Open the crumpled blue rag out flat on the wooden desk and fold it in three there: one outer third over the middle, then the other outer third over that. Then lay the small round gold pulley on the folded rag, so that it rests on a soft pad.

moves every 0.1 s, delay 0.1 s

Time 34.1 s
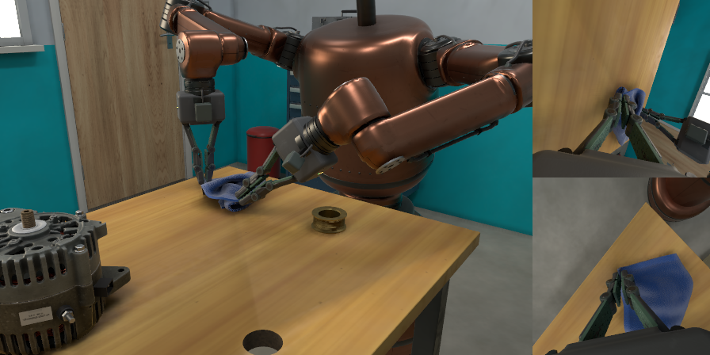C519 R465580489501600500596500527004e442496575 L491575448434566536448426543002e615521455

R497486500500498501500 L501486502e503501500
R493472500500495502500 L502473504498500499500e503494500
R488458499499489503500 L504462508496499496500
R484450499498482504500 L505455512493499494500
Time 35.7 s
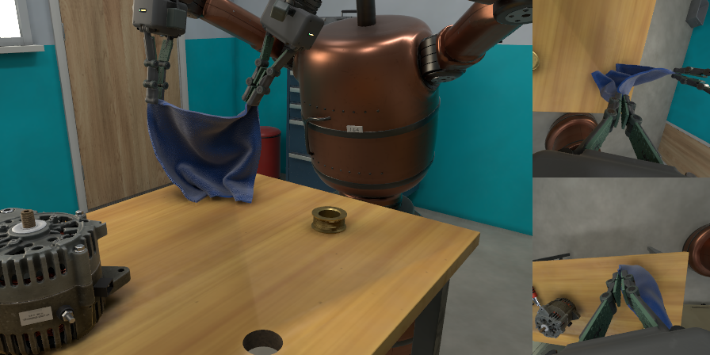C519 R442531479488598486542518589004e447482577 L492530476455589510431459559002e608483463

R484468479498473506500 L483470550490499491500
R488469476497473506500 L477471554490500491500e449462529
R493472474497473507500 L470474557490500491500e442461536
R498475474497474507500 L466477557490500492500
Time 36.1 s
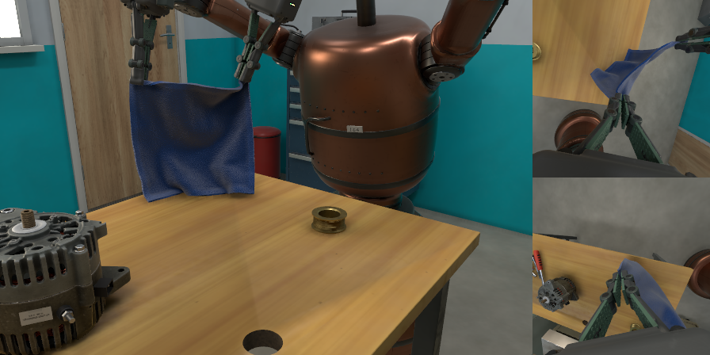C519 R437522472487597480515522596004e451481572 L486521491464593501427472563002e593472471

R502480477497476506500 L464482553491499493500
R505485481497479505500 L466486545492499494500
R505491488498486503500 L476491530494499496500
R504495493499492502500 L486496517
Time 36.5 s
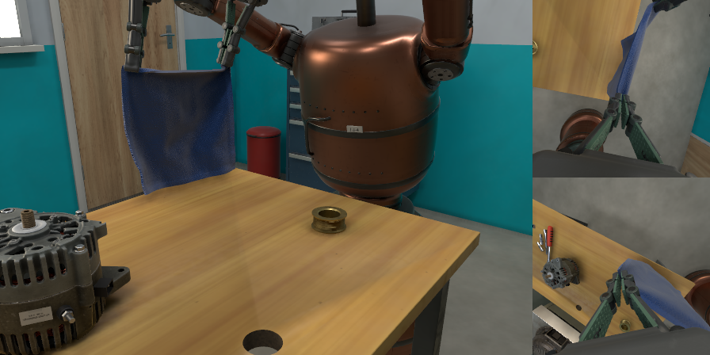C519 R438516466487596474492525597004e454481568 L475517505471596492425483564002e576465482

Re503497499
hold
hold
hold
